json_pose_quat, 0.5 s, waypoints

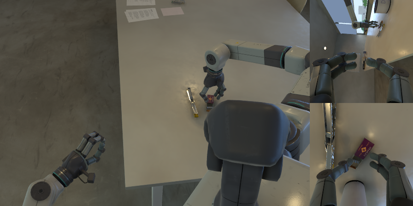R 381 -642 45, -8 -3 -100, -46 -89 6, 39, tips 0 -29 145, 12 28 147, -12 28 147. L 512 -106 203, 0 -100 1, -1 -1 -100, 19, tips 0 19 130, 12 -17 131, -12 -17 131. Camera 90 169 905, 41 -53 -74, -79 -61 1
{"right": {"position": [0.381, -0.642, 0.045], "rotation": [0.023, 0.970, -0.238, -0.036], "gripper": 0.039, "thumb": [0.000, -0.029, 0.145], "index": [0.012, 0.028, 0.147], "middle": [-0.012, 0.028, 0.147]}, "left": {"position": [0.512, -0.106, 0.203], "rotation": [0.002, 0.002, -0.705, 0.710], "gripper": 0.019, "thumb": [0.000, 0.019, 0.130], "index": [0.012, -0.017, 0.131], "middle": [-0.012, -0.017, 0.131]}}

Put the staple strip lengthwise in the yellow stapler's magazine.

{"right": {"position": [0.368, -0.622, 0.049], "rotation": [0.041, 0.994, 0.070, -0.074], "gripper": 0.040, "index": [0.012, 0.028, 0.146]}}
